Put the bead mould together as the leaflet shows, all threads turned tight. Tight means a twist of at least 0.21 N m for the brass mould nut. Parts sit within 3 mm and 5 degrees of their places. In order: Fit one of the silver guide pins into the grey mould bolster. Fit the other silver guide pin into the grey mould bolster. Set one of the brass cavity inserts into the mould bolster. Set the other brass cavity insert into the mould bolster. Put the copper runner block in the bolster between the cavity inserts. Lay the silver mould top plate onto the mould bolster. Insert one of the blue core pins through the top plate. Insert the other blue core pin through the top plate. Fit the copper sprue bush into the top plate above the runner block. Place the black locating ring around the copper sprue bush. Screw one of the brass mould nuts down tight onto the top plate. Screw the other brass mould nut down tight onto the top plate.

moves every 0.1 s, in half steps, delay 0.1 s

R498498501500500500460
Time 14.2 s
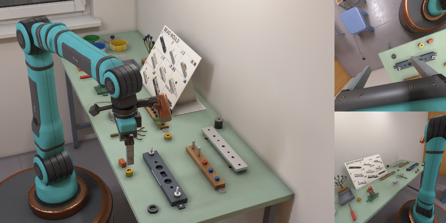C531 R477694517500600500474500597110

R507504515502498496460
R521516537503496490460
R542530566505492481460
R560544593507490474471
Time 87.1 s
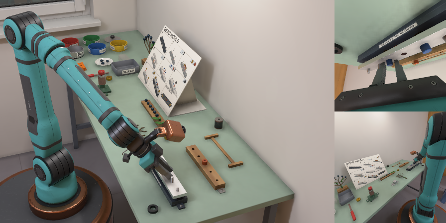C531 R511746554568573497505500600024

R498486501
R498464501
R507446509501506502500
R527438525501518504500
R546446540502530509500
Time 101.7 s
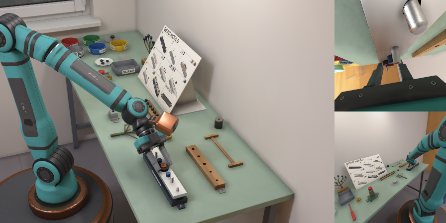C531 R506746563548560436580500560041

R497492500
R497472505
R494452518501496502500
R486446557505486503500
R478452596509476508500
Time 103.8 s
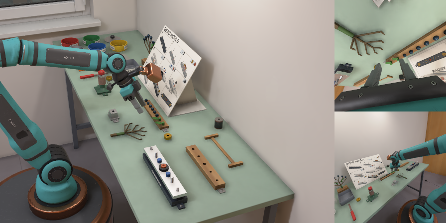C531 R480740660547588495507501600050

R433506667501456524500
R431504665498454524500
R429504662498456524500
R426504662496456524500
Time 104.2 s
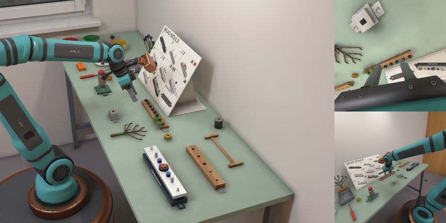C531 R470741685536593504484501599050

R424504659496456524500
R421504658494456522500
R420504657493456523500
R420504657492456522500
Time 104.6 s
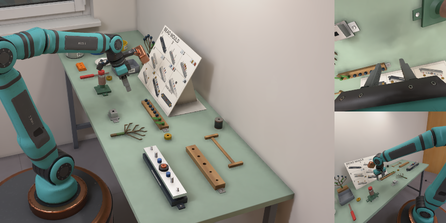C531 R459742709524597508462501593050

R418504655490456523500
R419504652490456520500
R419506652488458520500
R421510648488458517500
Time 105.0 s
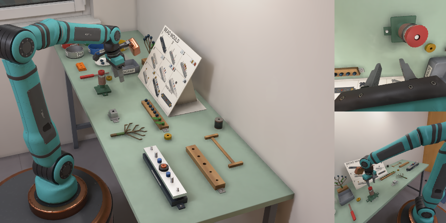C531 R447742732512599507442501581050

R428518635488462517500
R437526615488468514500
R452538585491476512500
R467544559495484507500
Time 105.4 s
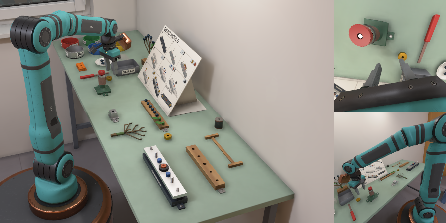C531 R437745752503600501427501569050

R480536533498490504500
hold
hold
hold
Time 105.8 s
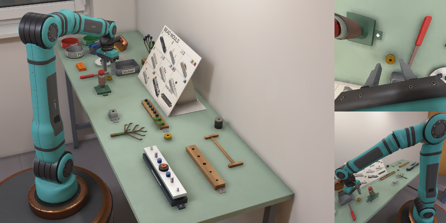C531 R434750758500600500423501564050

hold
hold
hold
R500498497
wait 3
R498514494
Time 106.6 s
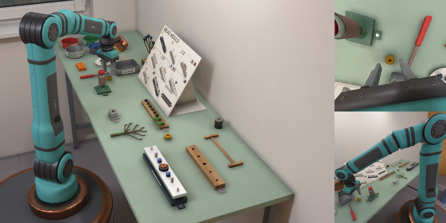C531 R434751758500600500423500564050

R498532494
R498546494
R499548496
R498534497
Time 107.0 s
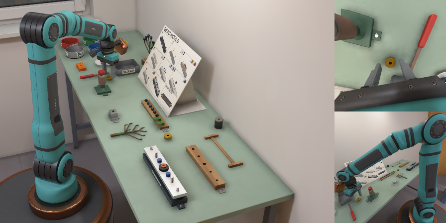C531 R434756757500600500423500564050

hold
R498506497
hold
hold
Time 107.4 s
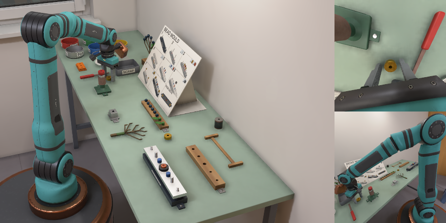C531 R434759757500600500423500564050

hold
R499498498500500500460
R499496498500500500460
R499496498500500500465
hold
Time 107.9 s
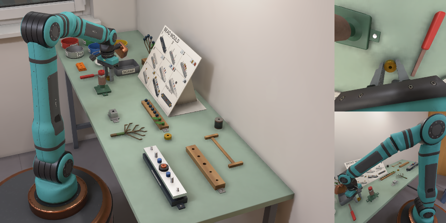C531 R434759757500600500423500564031

R500482497
R499456496
R501424489500498500500
R504398482500496500500
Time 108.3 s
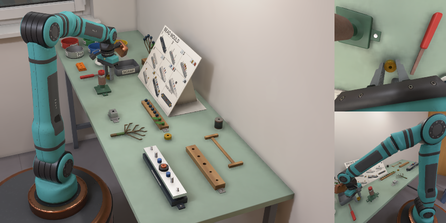C531 R434755757500600500423500564031

R511384469500492500500
R516380455500486500500
R522386434500480500500
R529398414500474500500
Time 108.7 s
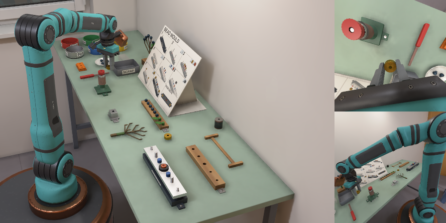C531 R436737751500600500419500559031

R537414392500468500500
R544432371500464500500
R547452359500460500500
R551470351499456498500
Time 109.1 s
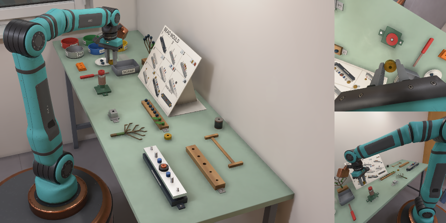C531 R442726734500600500410499544031

R551486348499454498500
R555496346499454498500
R555504346499454498500
R555508346499454498500
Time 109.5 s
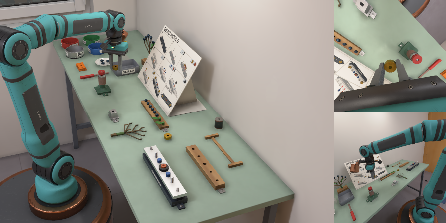C531 R450725711500600501402500522031

R555510346497454500500
R553512347497454500500
R555510346497454500500
R555512346499454498500
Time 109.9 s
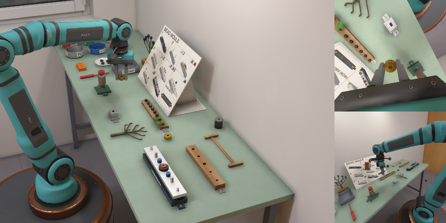C531 R459726689500600500400500497031

R555510346499454498500
R553512344499454498500
R555510346497454500500
R555512346497456500500
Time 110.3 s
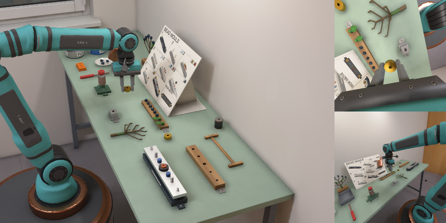C531 R467728666500600501404500473031

R555512346497456500500
R553512344497456500500
R553510344497454500500
R553510344497454500500
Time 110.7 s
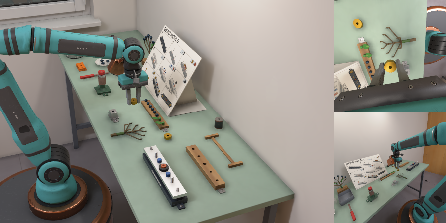C531 R475730643500600501413500451031

R555510346497454500500
R555512346497454500500
R555512346497454500500
R556512344497454500500
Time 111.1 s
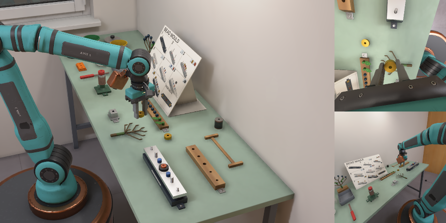C531 R483732620499600501427500432031

R553516350497456500500
R550526359497460500500
R540540385497468500500
R527554418497478500500
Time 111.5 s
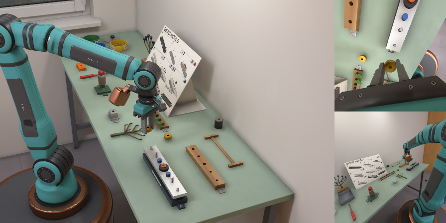C531 R491735599499600501444500417031

R516554452497486500500
R507538477
hold
hold
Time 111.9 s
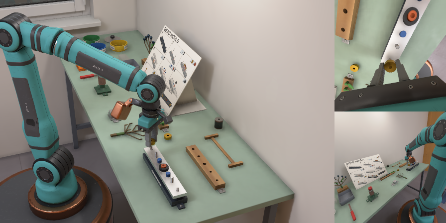C531 R493742593499600500449499414031

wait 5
R497498502
hold
hold
hold
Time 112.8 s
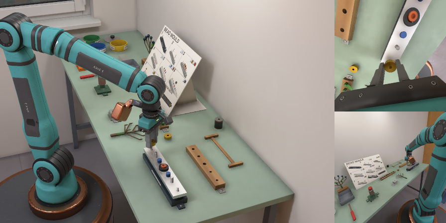C531 R493742593499600500449499414031

R498500501
R498504501
R498508501
R498510501
R497512500
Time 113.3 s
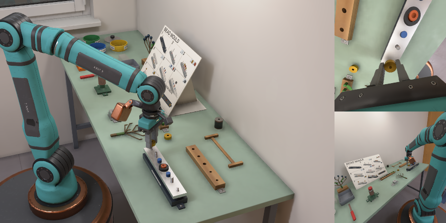C531 R493743593500600500449499414031

R497514500
R497514500
R498512501
hold
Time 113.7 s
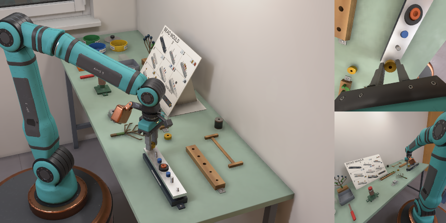C531 R493745593499600500449499414031

hold
hold
R497498500502546499500
R497498500500594497500
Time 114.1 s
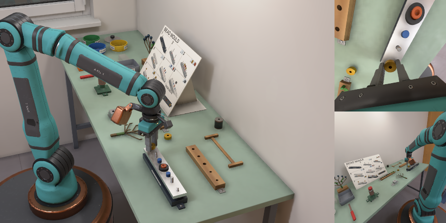C531 R493746593500600500449499414031

R497498500500634497500
R498498501500652497500
R498498501502656499500
R498498501502658499500
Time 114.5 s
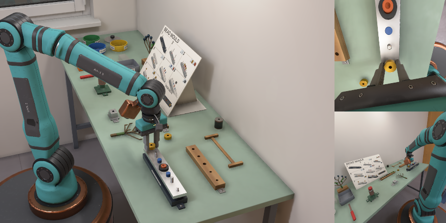C531 R493746593500600500407500463031

R500498500500658497500
R500498500499660498500
R500498500499660498500
R500498500499654498500
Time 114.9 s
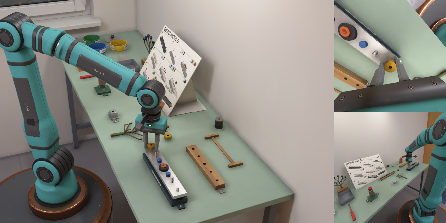C531 R493746593499600500410499544031

R500498500499628498500
R500496500499598498500
R500496500499572498500
R500496500499558498500
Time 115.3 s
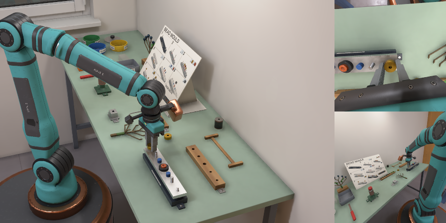C531 R493746593499600500456499590031

R502496499499554498500
R502496499499556498500
R502496499499580498500
R502496499499606498500
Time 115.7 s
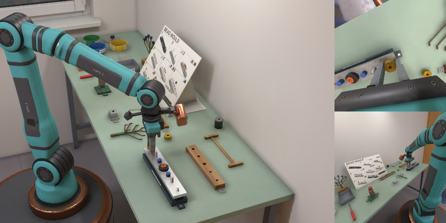C531 R493746593499600500485499599031

R502496499499608498500
R502496499499592498500
R502496499499572498500
R502496499499560498500
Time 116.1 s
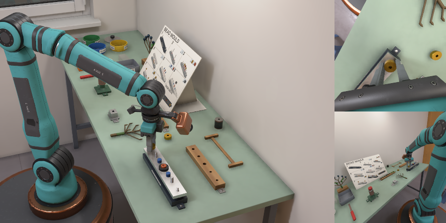C531 R493746593500600501536500593031

R502496499499554498500
R502496499499554498500
R502496499497576500500
R500496497497608500500
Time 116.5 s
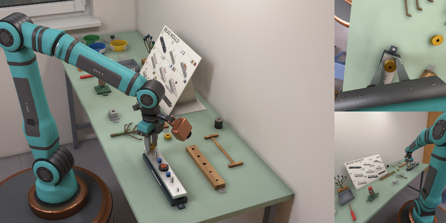C531 R493746593500600501562500578031

R500496497497636500500
R500496497497650500500
R500496497498656501500
R500496497498656501500
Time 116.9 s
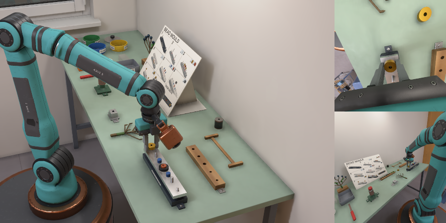C531 R493746593500600500598500522031

R500496497498634501500
R500496497498604501500
R499496498498576501500
R499496498500560500500
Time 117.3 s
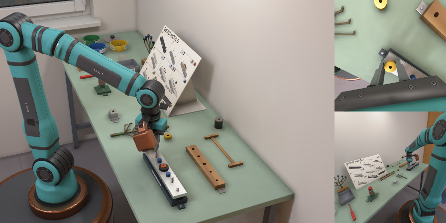C531 R493746593500600500589500455031

R499496498500554500500
R499496498500554500500
R499496498500574500500
R499496498500604500500
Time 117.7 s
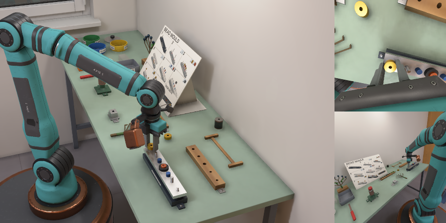C531 R493746593500600500572500431031

R499496498500632500500
R499496498500648500500
R499496498500622500500
R499496498500580500500
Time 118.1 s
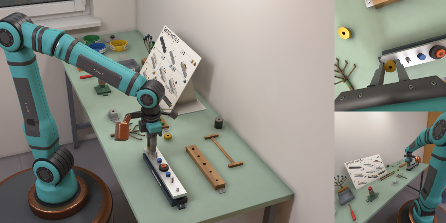C531 R493746593500600500515500401031

hold
hold
hold
hold
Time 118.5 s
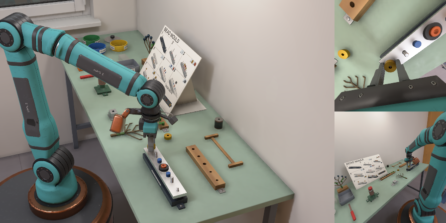C531 R493747593500600500490500401031

R497496500500454500510
R497496500500406500509
R497496500500364500500
R498498501500348500500
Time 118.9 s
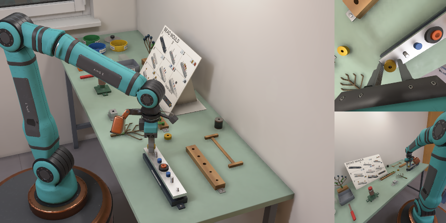C531 R493746593500600500515500401040

R498498501500342500500
R498498501500342500500
R497498500500340500500
R497498500499340498500
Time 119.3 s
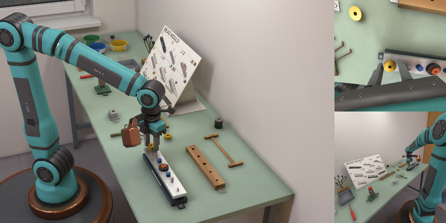C531 R493746593500600500582500443040

R497498500499340498500
R498498501499342498500
R498498501500342500500
R498498501500342500500
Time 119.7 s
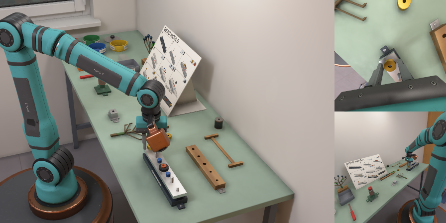C531 R493746593500600500597500523040

R499498498500340500500
R497498500500340500500
R497498500500340500500
R498498501500340500500
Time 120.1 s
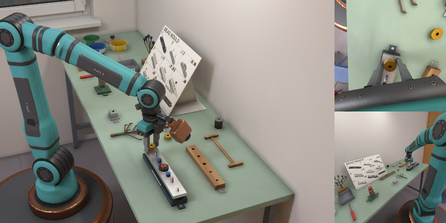C531 R493746593500600500548501588040

R498498501502340499500
R500498500502342499500
R497498500500342500500
R497496500500342500500
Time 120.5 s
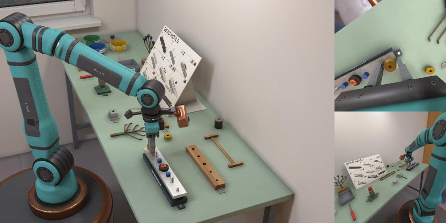C531 R493746593500600500467500594040

R497496500500340500500
R498498501501340502500
R500498500501340502500
R500498500498340501500
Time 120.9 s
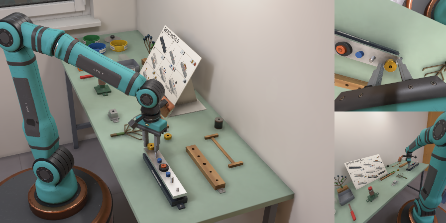C531 R493746593500600500408501539040

R499498498500340500500
R497498500500340500500
R497498500500342500500
R498498501498350501500
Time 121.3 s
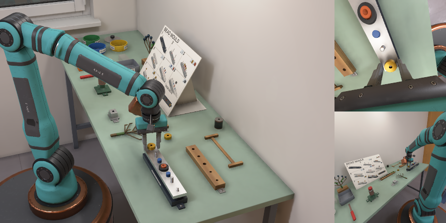C531 R493746593501600500410501457040

R498498501498388501500
R498498501498432501500
hold
hold
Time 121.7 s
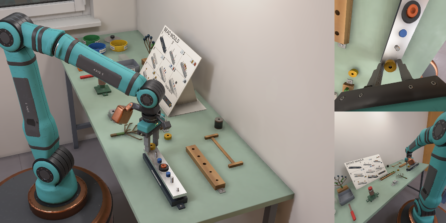C531 R493746593500600500448500415040

hold
hold
R498498501500548500489
R498498501500594500500
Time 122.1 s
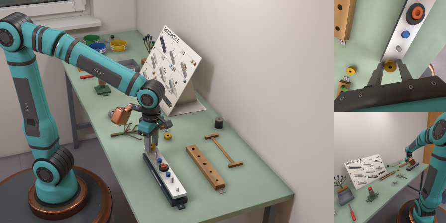C531 R493746593500600500447500415038

R497498500500634500500
R497498500502650499500
R498498501502656499500
R498498501500660497500
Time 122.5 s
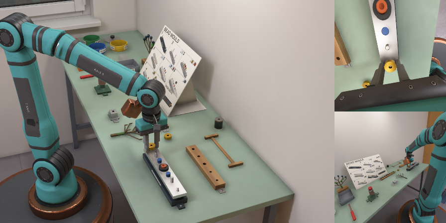C531 R493746593500600500404500471031

R498498501500660500500
R498498501499656498500
R500498500502628499500
R500498500500598497500
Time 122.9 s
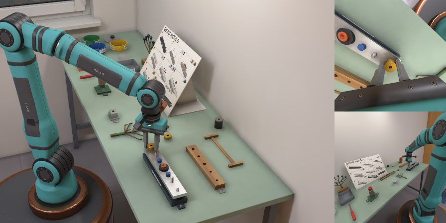C531 R493746593499600500413500550031

R500498500500572497500
R500498500499560498500
R500496500499554498500
R500496500499556498500
